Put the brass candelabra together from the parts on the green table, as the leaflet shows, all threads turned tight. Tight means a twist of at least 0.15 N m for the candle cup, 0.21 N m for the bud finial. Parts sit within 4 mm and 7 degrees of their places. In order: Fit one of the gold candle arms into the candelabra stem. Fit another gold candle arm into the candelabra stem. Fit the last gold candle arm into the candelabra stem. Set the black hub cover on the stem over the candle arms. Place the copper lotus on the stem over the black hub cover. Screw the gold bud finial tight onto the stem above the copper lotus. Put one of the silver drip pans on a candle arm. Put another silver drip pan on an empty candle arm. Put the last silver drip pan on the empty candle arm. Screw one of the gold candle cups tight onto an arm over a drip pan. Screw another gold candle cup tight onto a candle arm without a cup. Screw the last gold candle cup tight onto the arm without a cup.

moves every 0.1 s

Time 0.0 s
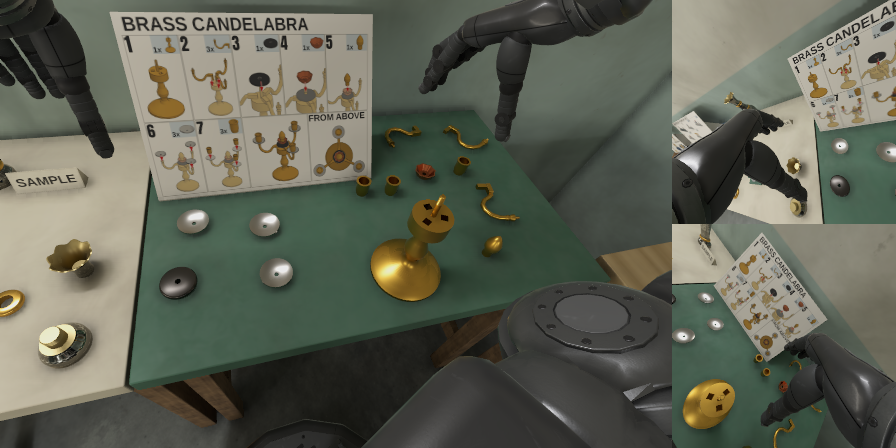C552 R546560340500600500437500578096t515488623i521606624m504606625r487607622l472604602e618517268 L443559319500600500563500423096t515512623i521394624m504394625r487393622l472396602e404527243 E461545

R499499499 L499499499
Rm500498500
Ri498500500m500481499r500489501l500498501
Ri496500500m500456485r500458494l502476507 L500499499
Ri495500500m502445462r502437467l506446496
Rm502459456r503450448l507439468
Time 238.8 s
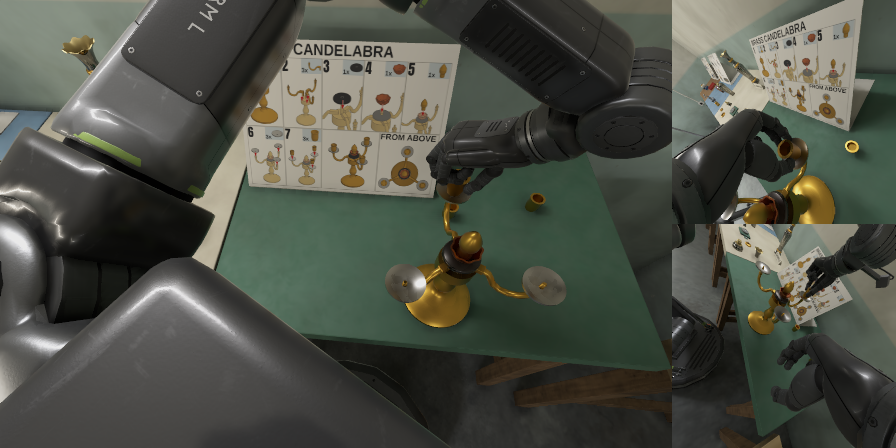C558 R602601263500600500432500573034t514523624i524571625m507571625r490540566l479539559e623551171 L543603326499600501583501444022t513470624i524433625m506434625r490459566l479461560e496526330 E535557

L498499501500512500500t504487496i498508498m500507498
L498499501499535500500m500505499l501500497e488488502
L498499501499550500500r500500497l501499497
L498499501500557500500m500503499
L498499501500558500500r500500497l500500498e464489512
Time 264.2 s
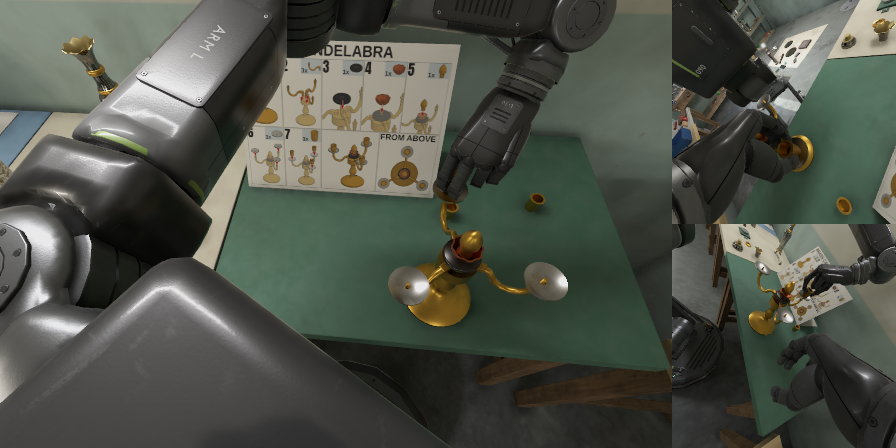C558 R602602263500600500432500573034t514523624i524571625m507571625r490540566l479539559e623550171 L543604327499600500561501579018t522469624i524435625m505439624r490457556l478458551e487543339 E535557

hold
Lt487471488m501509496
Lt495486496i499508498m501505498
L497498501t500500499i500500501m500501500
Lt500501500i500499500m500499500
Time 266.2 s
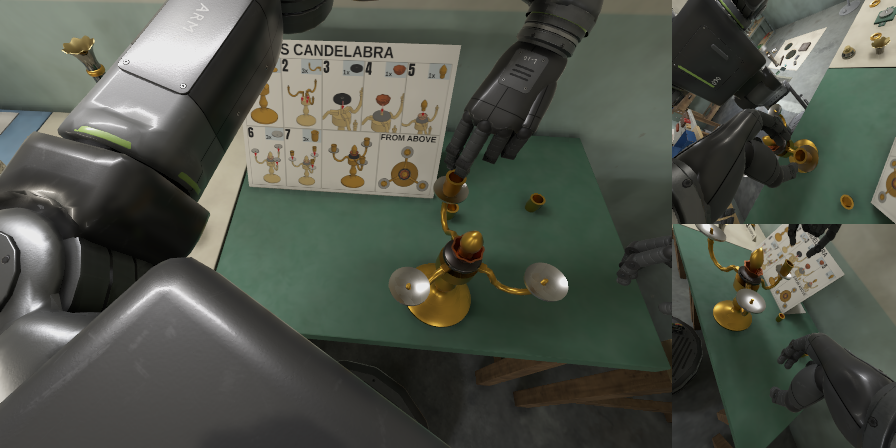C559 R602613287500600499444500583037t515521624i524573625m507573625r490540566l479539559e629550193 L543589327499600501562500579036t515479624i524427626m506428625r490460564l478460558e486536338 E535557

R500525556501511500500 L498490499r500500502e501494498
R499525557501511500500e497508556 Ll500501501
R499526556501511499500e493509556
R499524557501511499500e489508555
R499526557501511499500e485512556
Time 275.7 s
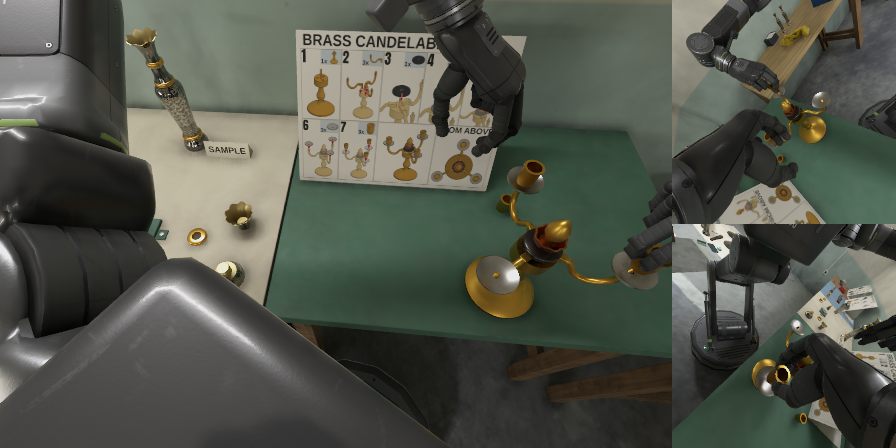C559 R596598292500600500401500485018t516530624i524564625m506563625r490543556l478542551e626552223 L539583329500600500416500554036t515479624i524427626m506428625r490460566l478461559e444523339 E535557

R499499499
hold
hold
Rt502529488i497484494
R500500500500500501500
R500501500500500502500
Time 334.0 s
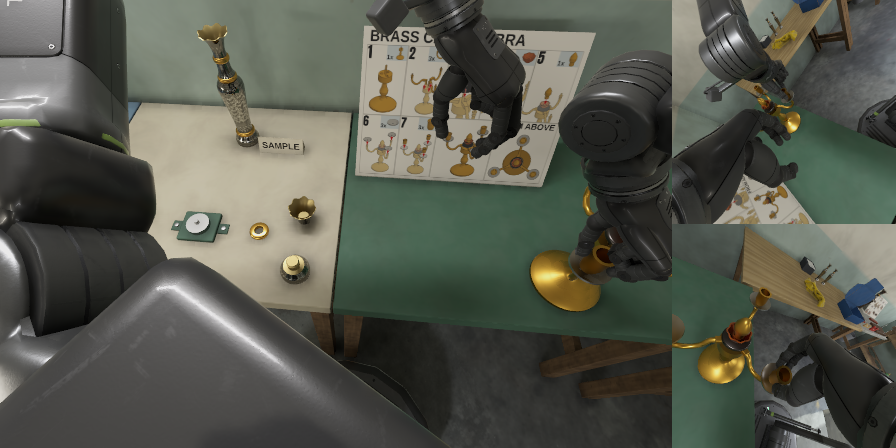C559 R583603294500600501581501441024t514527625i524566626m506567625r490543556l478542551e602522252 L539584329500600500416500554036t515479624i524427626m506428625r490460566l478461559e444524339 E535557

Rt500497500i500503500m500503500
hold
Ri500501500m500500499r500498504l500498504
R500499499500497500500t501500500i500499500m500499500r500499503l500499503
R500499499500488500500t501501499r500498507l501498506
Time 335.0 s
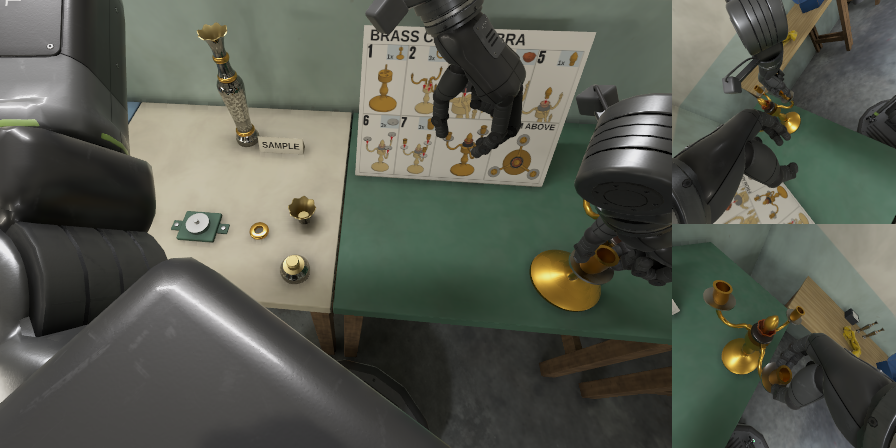C559 R583602294499600501600501505027t515526624i524568626m506568625r490541564l478540558e607518243 L539583329500600500416500554036t515479624i524427626m506428625r490460566l478461559e444524339 E535557

R500499498500442500500r500500502l501500501
R500499498500441500500r500499501e527501450
R501499498501441499500
R501499498501442500500l500499501e524510444
R501499498501446500500
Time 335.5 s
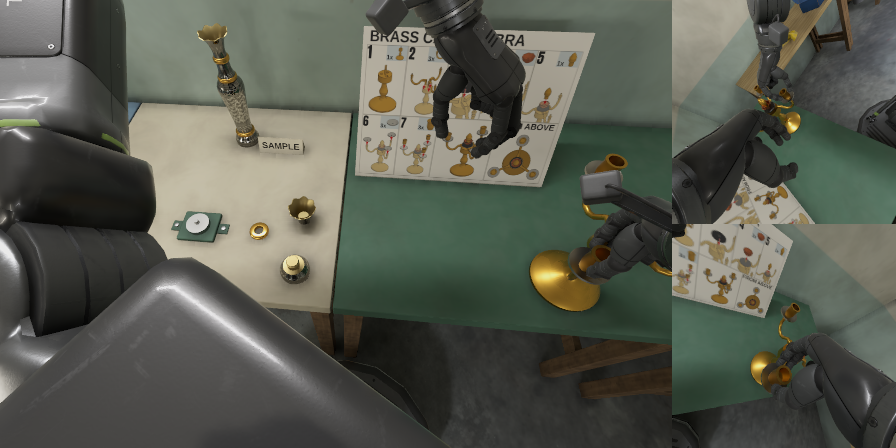C559 R583603294499600500552500586027t515526624i524568626m506568625r490540566l479539559e619520220 L539584329500600500416500554036t515479624i524427626m506428625r490460566l478461559e444524339 E535557

R501499499501449500500e511505459
R500499500501457500500e502495475
R500499500501465500500
R500498500500471500500
R501498500500473500500e501500495
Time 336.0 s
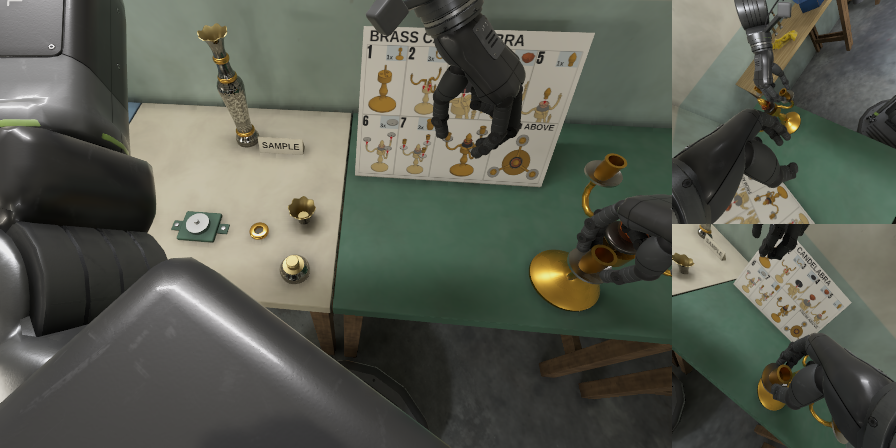C559 R583603294500600500485500599027t515526624i524568626m506568626r490540566l479539560e621518209 L539584329500600500416500554036t515479624i524427626m506428625r490460566l478461559e444524339 E535557

R501498500501473500500e509519493
R500500500501471500500e517539491
R500500499500470500500e517547494
R500499499500468500500e514548499
R500499499501464500500
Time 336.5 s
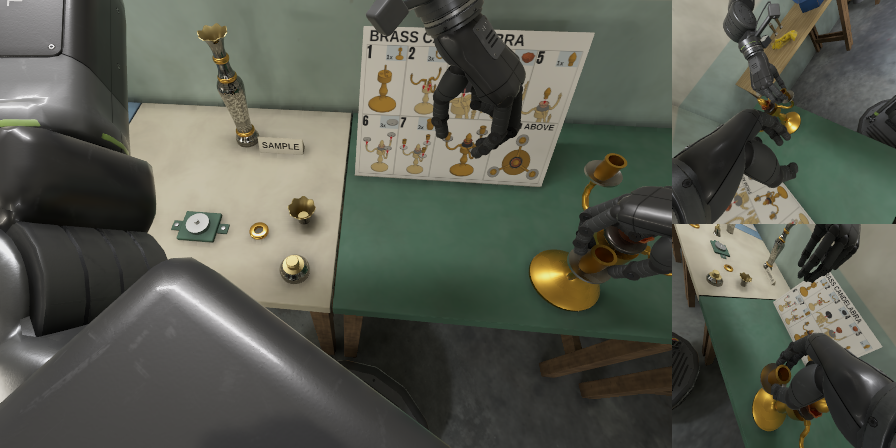C559 R583603294500600500441500581027t515526624i524568626m506568626r490540566l479539560e627534207 L539584329500600500416500554036t515479624i524427626m506428625r490460566l478461559e444524339 E535557

R500499499501457500500
R499499499501450500500
R499499500500445500500e495517542
R499499500501442500500
R499499500501441499500e486505551
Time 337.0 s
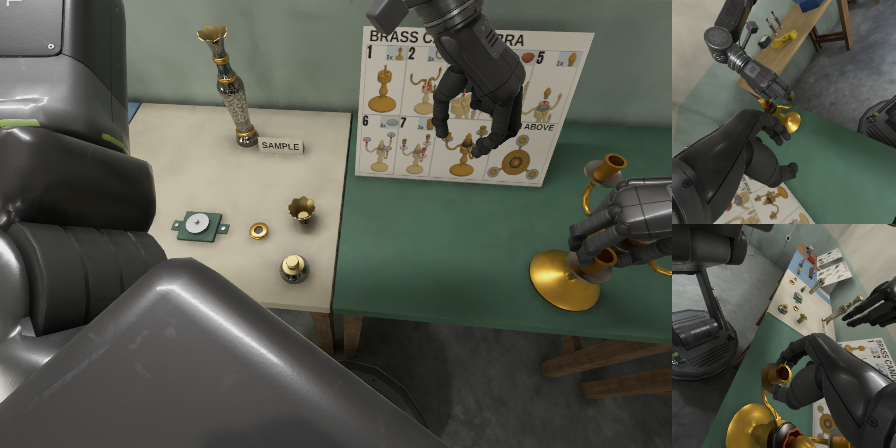C559 R583603294499600500401499512028t515526624i524568626m506568626r490540566l479539560e626545221 L539584329500600500416500554036t515479624i524427626m506428625r490460566l478461559e444524339 E535557

R499500499501441499500
R499499499500441499500e479498549
R499499499500441499500
R499499499500441499500e476496542
R500500499501441498500t500504501i500494500m500495500e476488536
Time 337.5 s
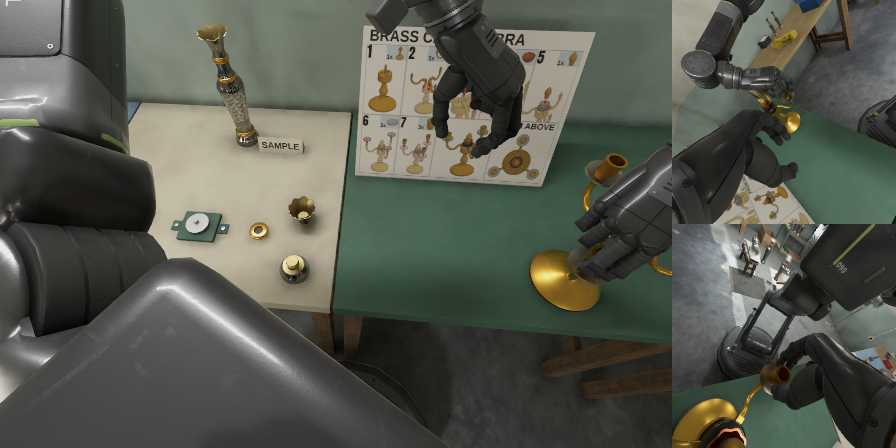C559 R583602294498600501435499424027t515526624i524568626m506568626r490540566l479539560e617546243 L539584329500600500416500554036t515479624i524427626m506428625r490460566l478461559e444524339 E535557

R500499499501441498500t500504501i500493500e476479530
R500499499500445498500t500505500i500493500m500494500
R500498499500455499500t500502499i499496499m500498499
R501499499500473500500t500507498i499494498m500497498l500501499
R501499500501498500500t500513496i499492497m500495497r500500497l501500497
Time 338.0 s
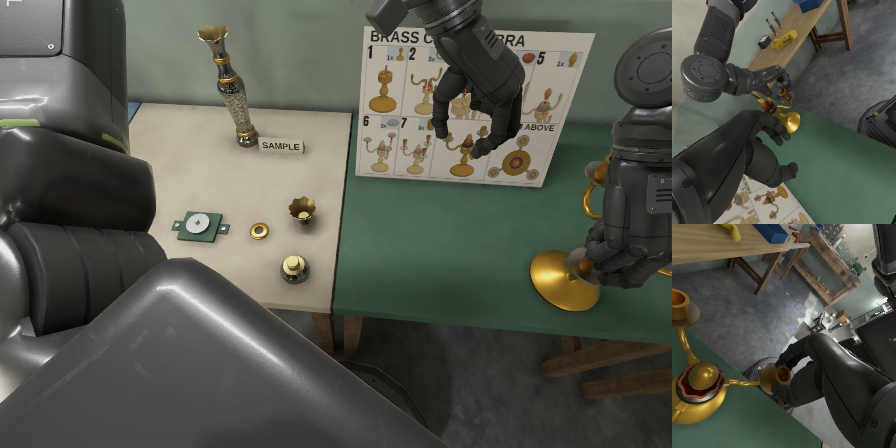C559 R583603294499600500506500400022t516528625i524564626m506564626r490540566l479539560e610541252 L539584329500600500416500554036t515479624i524427626m506428625r490460566l478461559e445524339 E535557

R501499499500522499500l501500497
R501499499500542500500t501511497m500495498r500500497l501501497e509503490
R501499499500553500500t502509498i498494498r500500497l501500497
R501499499500558500500t503509498r500500497l500500498e519502473
R501499499500558500500t503510498i498493498m500494498r500500497l500500498
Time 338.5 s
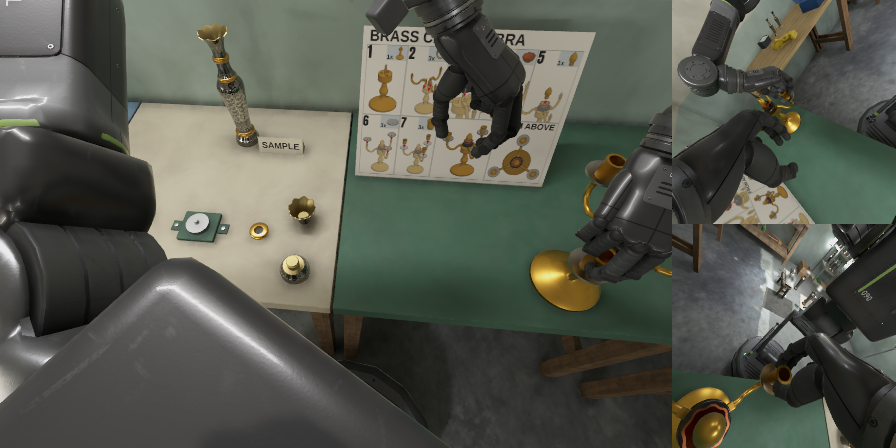C559 R583603294500600500456500410020t514529624i524564626m506565625r490540561l479539555e614543246 L539584329500600500416500554036t515479624i524427626m506428625r490460566l478461559e444524339 E535557

R501499499500558500500t503512497i499492498r500500497l500500498e522501463
R500499499500559501500t503513497i499491498m500493498l500501498
R501499498500559501500r500501498l500501498e521497451 Le501500500
R501499498501560500500i498491497
R500499498500559500500l500501499e514490448
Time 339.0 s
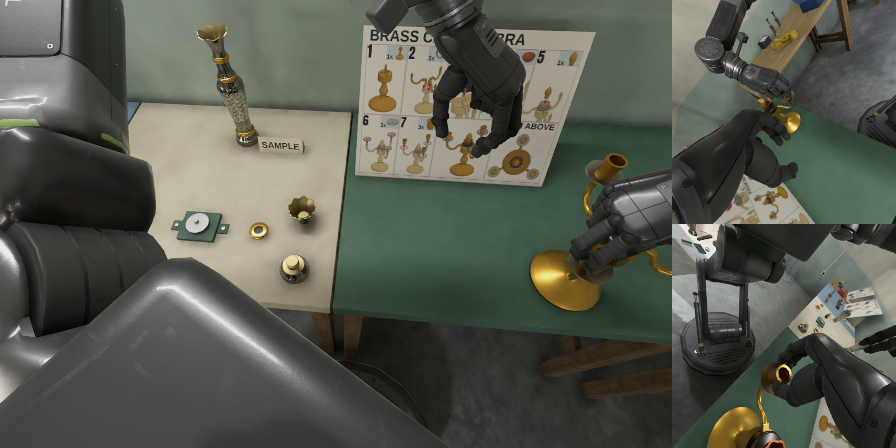C559 R583603294499600500401499486019t515530624i525564626m507565626r490540558l479540552e624542225 L539584329500600500416500554036t515479624i524427626m506428625r490460566l478461559e444524339 E535557

R500499498500558500500r499501499l500501499
R500499499500555500500e505482458
R500499499501552500500
R500499499501544500500t503513496m499493497r500502499e496472477
R500499499501535500500
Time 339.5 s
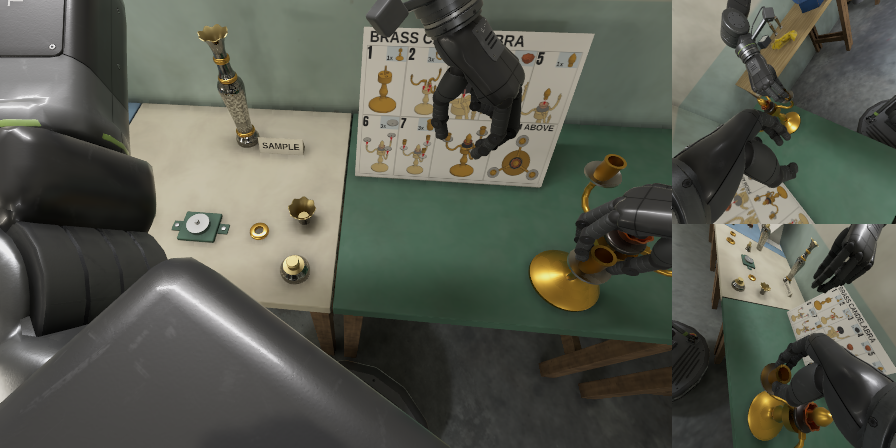C559 R583603294500600500434500575019t515530624i525564626m506564625r490542556l478541551e627533208 L539584329500600500416500554036t515479624i524427626m506428625r490460566l478461559e444524339 E535557

R499499499500530500500
R499499499500529500500t502511497m500494498e490471500
R499499498500530500500t501509498i498493498m500496499e494483500
R499499498500530500500e500501500
R499499499500530500500e506516500
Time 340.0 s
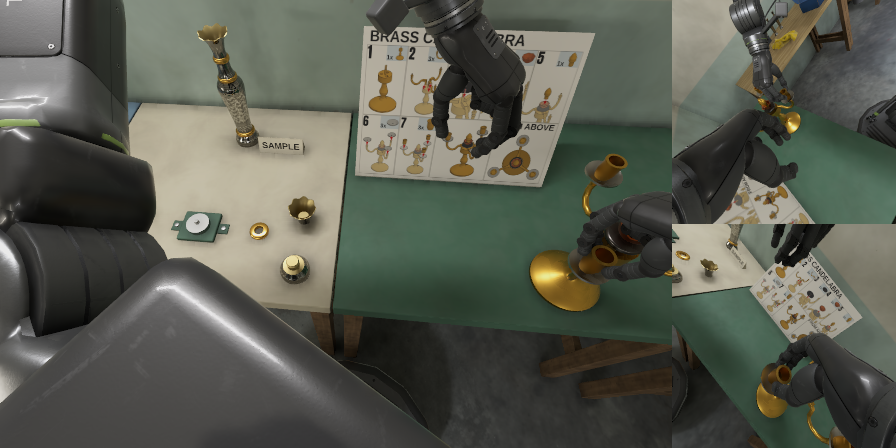C559 R583603294500600500478500597020t515529624i524564626m506564625r490543556l478541551e624524207 L539584329500600500416500554036t515479624i524427626m506428625r490460566l478461559e444524339 E535557

R500499499500532500500t503511497i499492498m500495498e508524504
R500499499500539500500t503512497m500494498
R500499499500547501500t503513496i498491497m500493497
R499499500500553500500t501511497m500494498
R499499500500556500500t501513496i498490497
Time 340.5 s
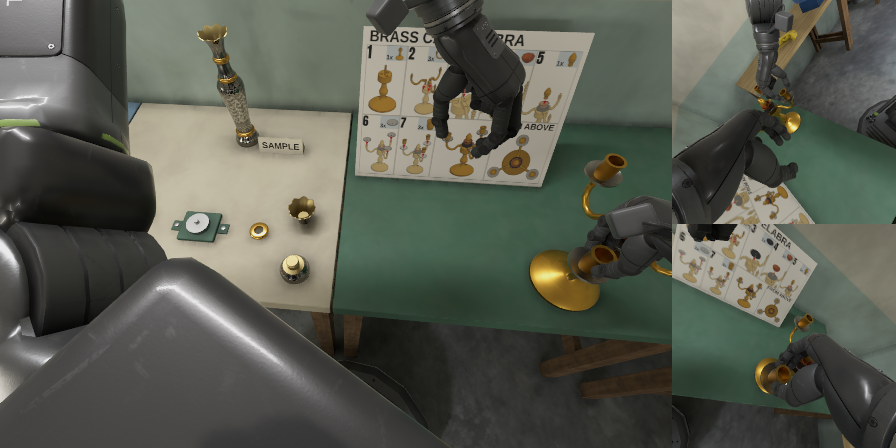C559 R583603294499600500544500590019t516529624i524564626m506563625r490543556l478541551e624530216 L539584329500600500416500554036t515479624i524427626m506428625r490460566l478461559e444524339 E535557

R499499500500559500500e478490559
R500499500500560500500i499491498
R500499500499559500500i498492498
R500499499499559500500e476502545
R500499499499559500500e473495539
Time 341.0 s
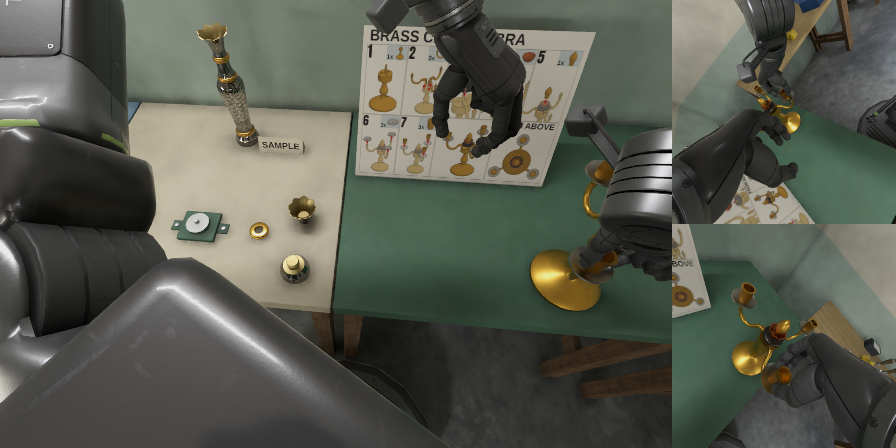C559 R583603294499600501599501514019t514528624i524563626m506563625r490543556l478541551e614528241 L539584329500600500416500554036t515479624i524427626m506428625r490460566l478461559e444524339 E535557

R500499499499559500500t503512497i499494498m500496498e469484533
R500499499499551501500t501505499i500497499m500498499e473483524
R500499500499539501500t500499500i500501500m500501500e479486516
R500499500500524501500
Rt500498500i500501500m500501500e493494504
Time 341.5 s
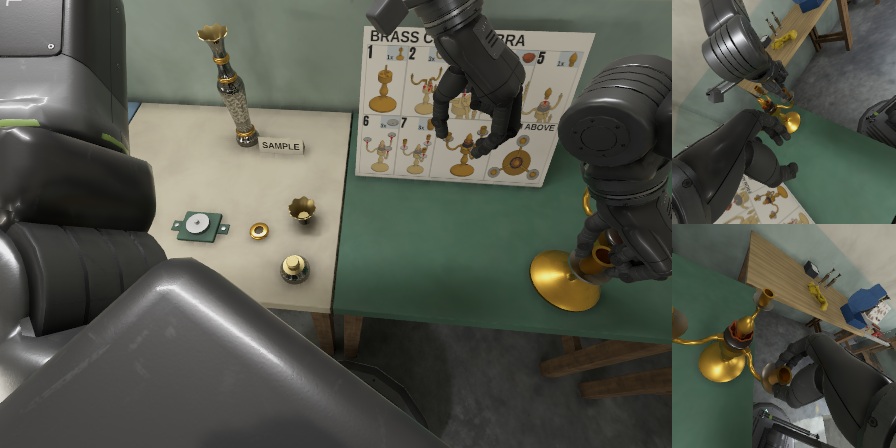C559 R583603294500600500584500446022t514528624i524564626m506565625r490543556l478541551e603522252 L539584329500600500416500554036t515479624i524427626m506428625r490460566l478461559e445524339 E535557

R500499498t500497500i500502500m500501500
Ri500503500m500502500
hold
R500499499500496500500t501500500i500502500r500499501l500499501
R500499499500486500500r500499502l501498503
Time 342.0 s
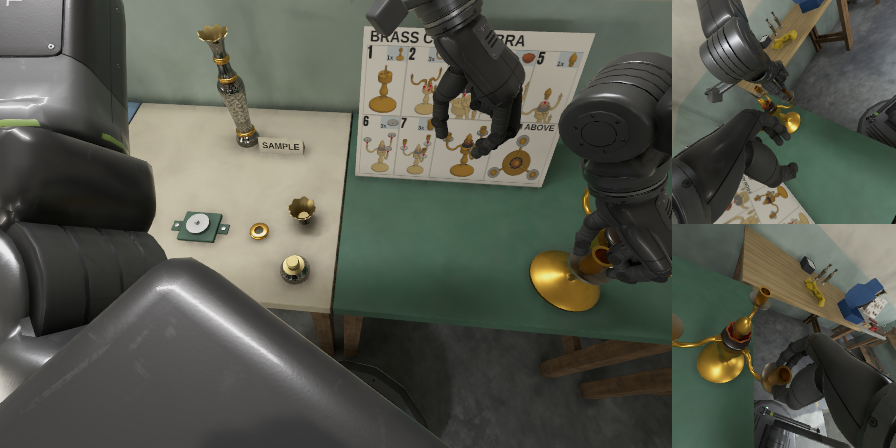C559 R583603294499600501582501443028t514525624i524568626m506568626r490543556l478541551e602521252 L539584329500600500416500554036t515479624i524427626m506428625r490460566l478461559e444524339 E535557

R500499499500473500500t501501500r500498506l501498505
R500499498500458500500r500499504
R500499498501447500500r500497504e514491476
R500499498501442500500r500498503l500500502
R500499498501441500500r500499503e522494462
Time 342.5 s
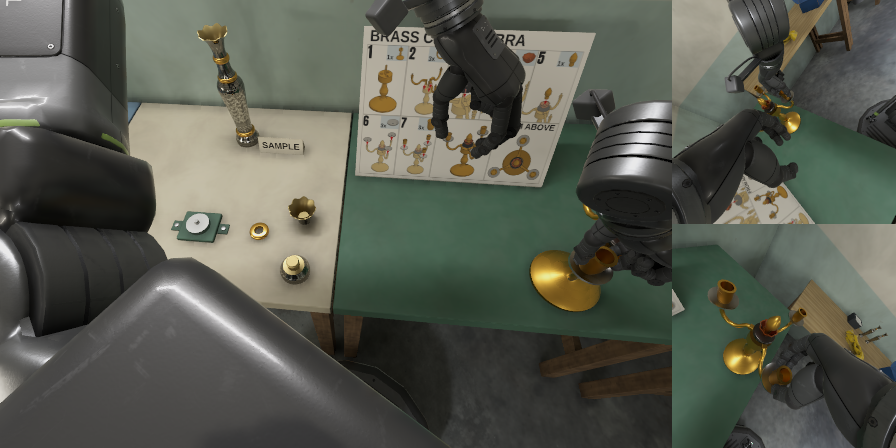C559 R583603294499600500600501509027t515526624i524568626m506568626r490539563l479539556e608518243 L539584329500600500416500554036t515479624i524427626m506428625r490460566l478461559e444524339 E535557

R501499498501442500500l500500502
R501499498501442500500e526501449
R500499498501442500500r500501501l500500502e529513444
R500499498501443500500r500501501e528523443
R501499498501446500500r500501501
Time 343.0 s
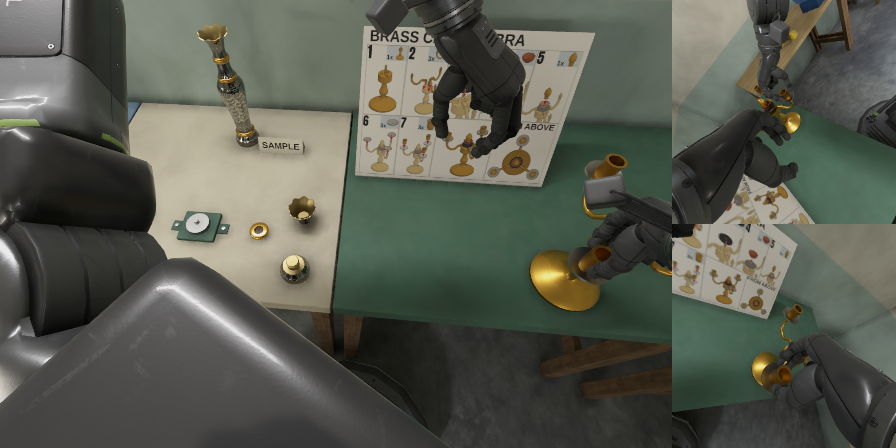C559 R583603294499600500548501588027t515526624i524568626m506568626r490540565l478539559e620522219 L539584329500600500416500554036t515479624i524427626m506428625r490460566l478461559e444524339 E535557

R501499498501450500500
R501499500501458500500
R500499500501464500500e500496486
R500499500501468500500e500498492
R500498500501469500500e505512493
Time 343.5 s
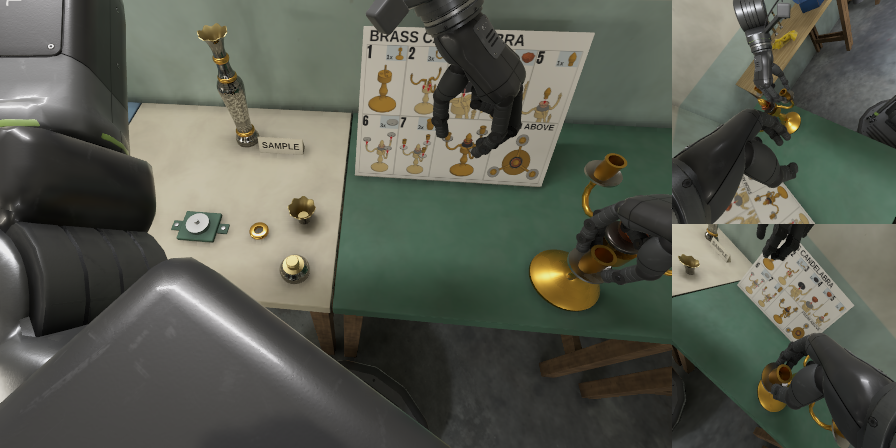C559 R583603294499600500486500599027t515526624i524568626m506568626r490540566l478539560e623524207 L539584329500600500416500554036t515479624i524427626m506428625r490460566l478461559e444524339 E535557

R500499500500469500500e511531494
R500499500501467500500e512542498
R500499499501466500500e511545500
R500499499501461500500e508544509 Le500500500
R500500499500453499500
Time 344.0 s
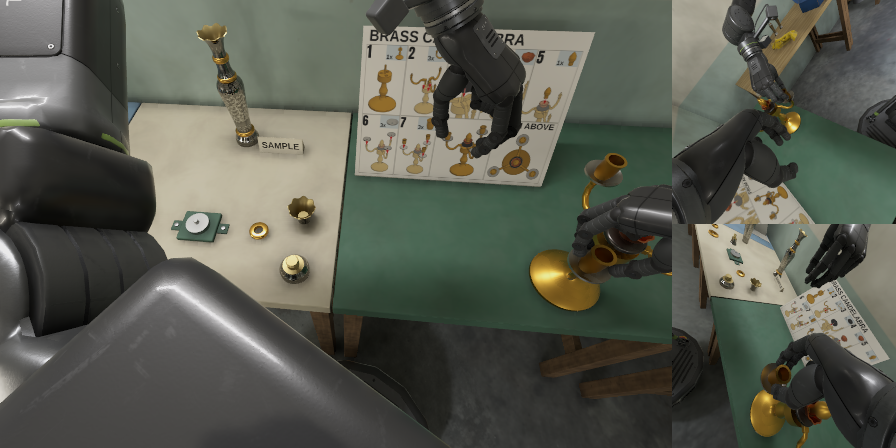C559 R583603294499600500432499573027t515526624i524568626m506568626r490540566l478539560e628542207 L539584329500600500416500554036t515479624i524427626m506428625r490460566l478461559e444524339 E535557

R499499500501446499500
R498499500501442500500i499499499
R498499500501441500500
R499499499500440500500e485505552
R499499499501441499500
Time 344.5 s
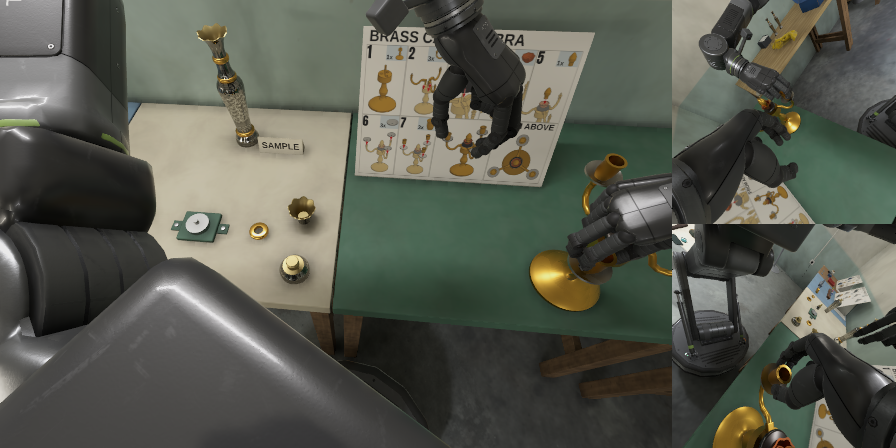C559 R583603294499600501401499488027t515526624i523567625m506568626r490540566l478539560e625550226 L539584329500600500416500554036t515479624i524427626m506428625r490460566l478461559e444524339 E535557

R499499499500441499500e478492550
R499500500501441498500
R500499500501441498500e476486540
R499499500501441498500t500505500i500497501m500495500e475475534
R500498499500441498500
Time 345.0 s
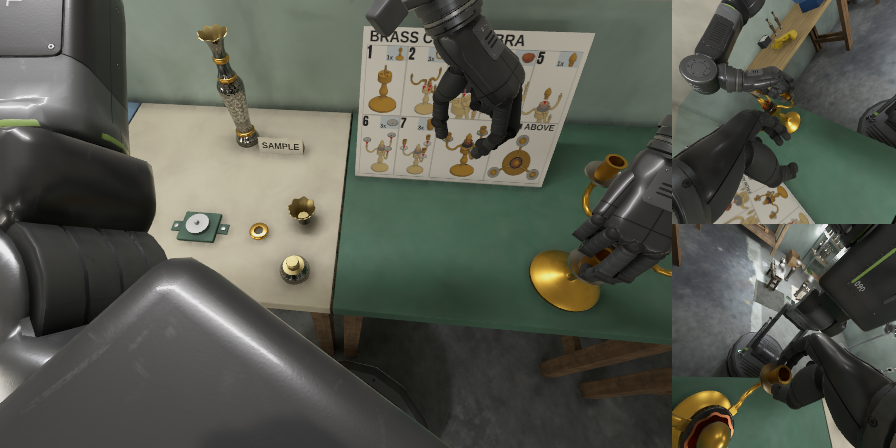C559 R583603294498600501447500415027t515526624i523567625m506568626r490540566l478539560e614545246 L539584329500600500416500554036t515479624i524427626m506428625r490460566l478461559e444524339 E535557

R500498499500447499500i500495500m500494500e482486521
R500499498500457499500i500497499m500498499
R501499499500478499500t500508498i500496498m500497498r500500499l501500499
R501500499500503500500t501513496i499494498m500495497r500500497l501500497
R501499499500527500500t501513496i499494498
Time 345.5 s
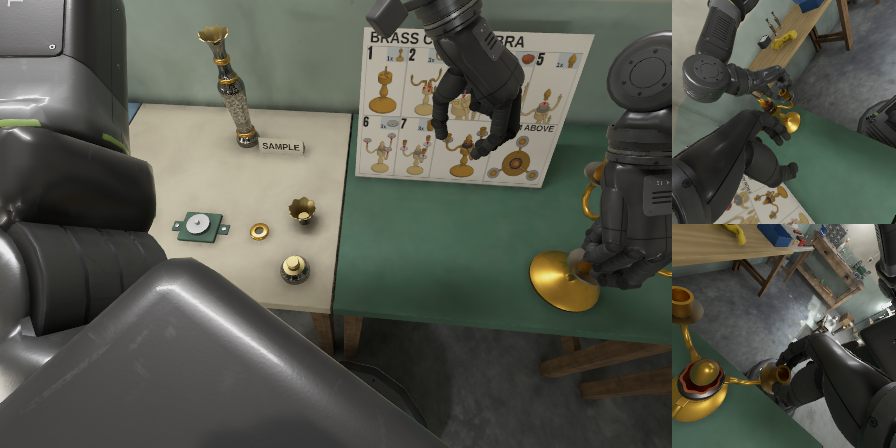C559 R583603294499600500507500400021t515529624i524565625m506564625r490540565l479539558e610542252 L539584329500600500416500554036t515479624i524427626m506428625r490460566l478461559e445524339 E535557

R501499499500545500500t502513496i499493498m500493497r500500497l501500497e511505487
R501499498500555500500t502510498m500494498r500500497l501501498
R501499498500558501500t502512497m500493498l501500498e519502474
R501499498500559501500r500500497l500500498
R501499498500559501500t503513497l500500498e522499462
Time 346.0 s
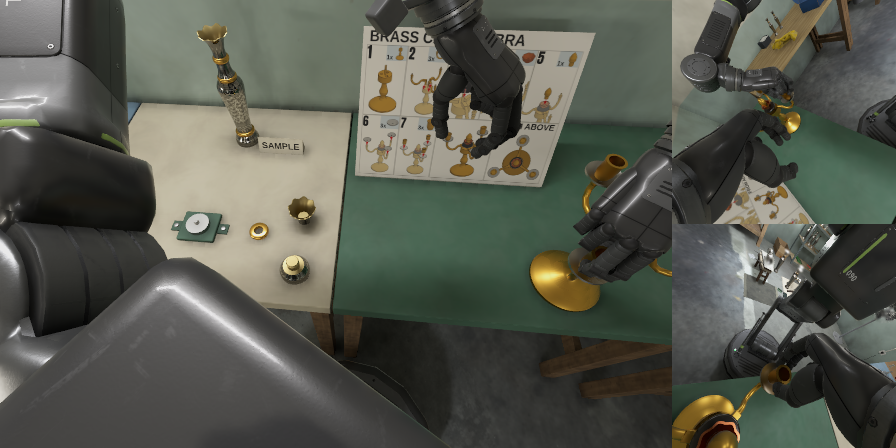C559 R583603294500600501430500429020t514529624i524565625m506564625r490540560l479539555e617544242 L539584329500600500416500554036t515479624i524427626m506428625r490460566l478461559e444524339 E535557

R500499498500560501500r500501497l500500498
R500499498500559500500
R500499498500559500500l500501498e517496450 Le502500500
R500499498500559500500r499501499
R499499498501557501500e508485454
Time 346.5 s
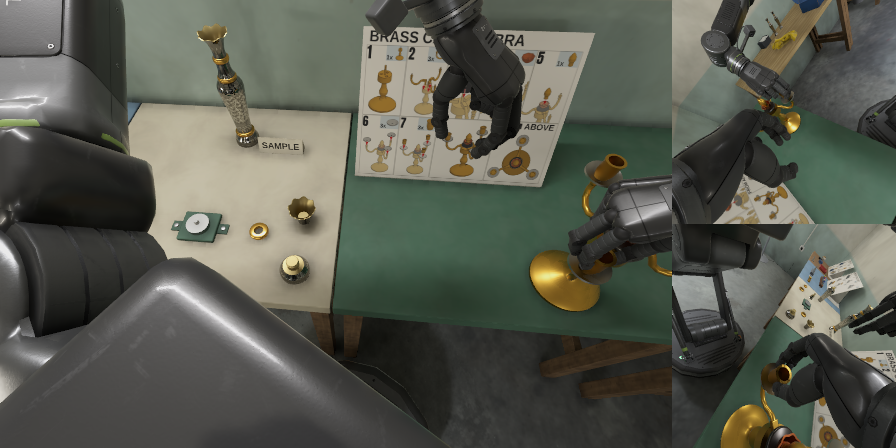C559 R583603294500600500401500510020t514530624i524565625m506564626r491541557l479540552e626542220 L539584329500600500416500554036t515479624i524427626m506428625r490460566l478461559e444524339 E535557

R499499498501555501500
R499499498501550501500t504513496m500493497r500501499l500501499
R499499499500542500500e497476480
R499499499500535500500
R498499499500532500500
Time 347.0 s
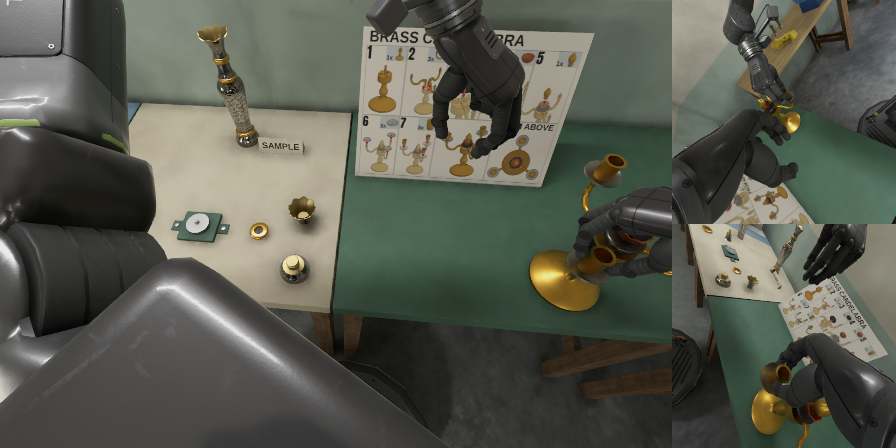C559 R583603294500600500444500583020t515530624i524565625m506564625r490542556l478542551e626532207 L539584329500600500416500554036t515479624i524427626m506428625r490460566l478461559e444524339 E535557

R498499498500531500500t502509498i499495499m500495498r500501499e493478498
R497499498500531500500e498493499
R498499498500531500500t502510497i499494498e503510500
R498499499500532500500t503512497i499493499m500494498e506521504
R498500499500539500500t504513496i499493498m500493497e507528512
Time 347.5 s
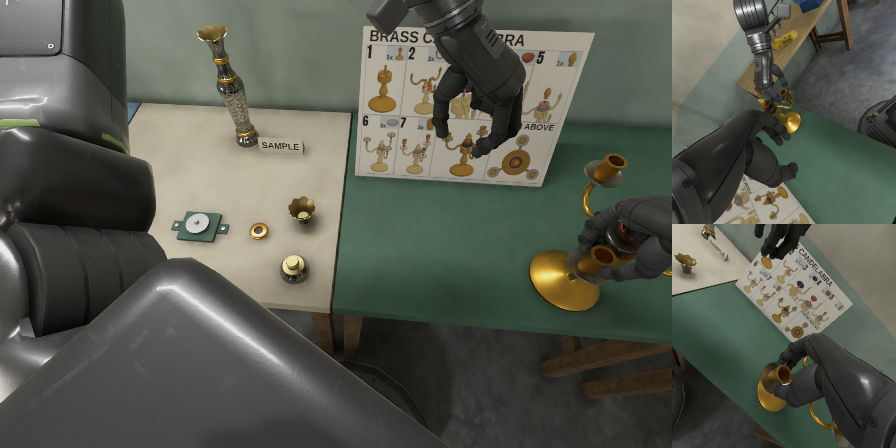C559 R583603294500600500492500600020t515529624i524565625m506564625r490543555l478542550e626530206 L539584329500600500416500554036t515479624i524427626m506428625r490460566l478461559e444524339 E535557

R498499499500548500500
R498499499500555500500
R498499500500558500500i498493498m499493498e487493554
R498499500499559500500
R498499500499559500500e475489560
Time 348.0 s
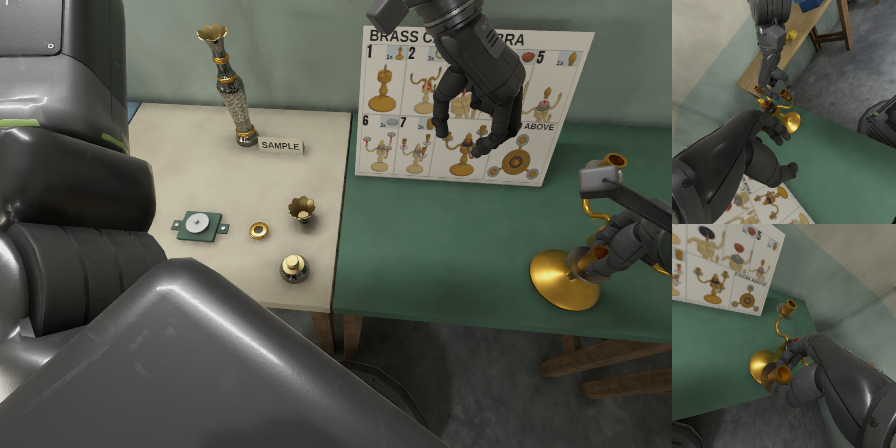C559 R583603294499600501565500576020t516529624i524564625m506563625r490543555l478542550e622533225 L539584329500600500416500554036t515479624i524427626m506428625r490460566l478461559e444524339 E535557

R499499500499559500500
R499499500499559499500e472496550
R499500500498559500500e468485543
R499499500498559500500t503513497i499494499m500495498e464474536
R499498500499552500500t501506499i500497499m500498499e469478527
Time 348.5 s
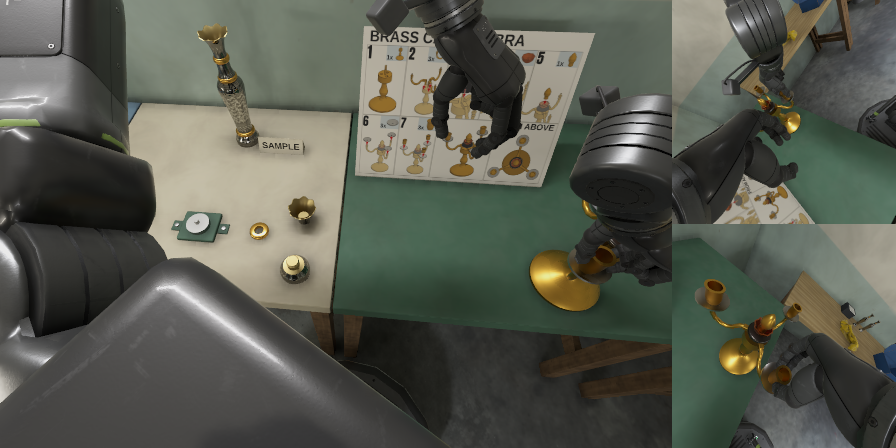C559 R583603294499600501598501479020t515529624i523564625m506563625r490543555l478542550e609527247 L539584329500600500416500554036t515479624i524427626m506428625r490460566l478461559e445524339 E535557

R499499500499543500500t501500500i500501500m500499500e476484519
R500499500499527501500t501499500m500501500e484488511
R500499499499513501500t501498500i500502500m500501500
Rt500498500i500502500
R499499498
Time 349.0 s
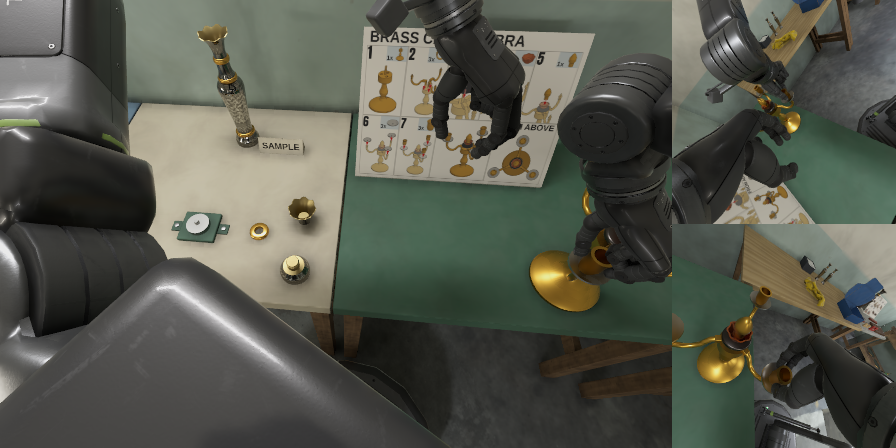C559 R583603294499600500581501442025t515526624i524567625m506566626r490543555l478542550e602522252 L539584329500600500416500554036t515479624i524427626m506428625r490460566l478461559e445524339 E535557

R499499498500500500500m500500499
hold
hold
R500499499500489500500
R500499499500476500500
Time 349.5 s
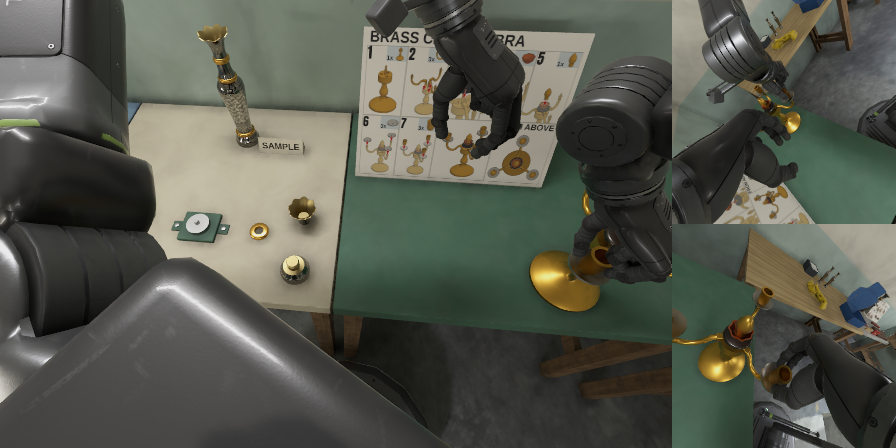C559 R583604294500600500586501448026t515526624i523567625m506566625r490543555l478542550e602522252 L539584329500600500416500554036t515479624i524427626m506428625r490460566l478461559e444524339 E535557

R500499498501459500500
R500499498501448500500e513489477
R500499498501441500500
R500499498500440500500e522492462
R500499498500439500500
